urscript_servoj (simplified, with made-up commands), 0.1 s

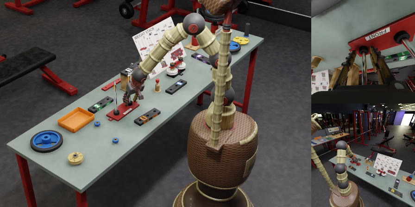R joints -25 9 20 116 -53 28 98, 558 130 45, 41 -22 -89, 47 88 0, 48. Torso joints 96. Base. Camera -687 1802 1463, 44 -69 -57, -84 -54 1
servoj([-0.4306, 0.1497, 0.3475, 2.0228, -0.9197, 0.4850, 1.7183])
rq_move(162)
set_torso([0.096])
set_base([0.000, 0.000, 0.0000])

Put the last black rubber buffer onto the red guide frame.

servoj([-0.4468, 0.1014, 0.2779, 2.0501, -0.7825, 0.5489, 1.5812])
rq_move(155)
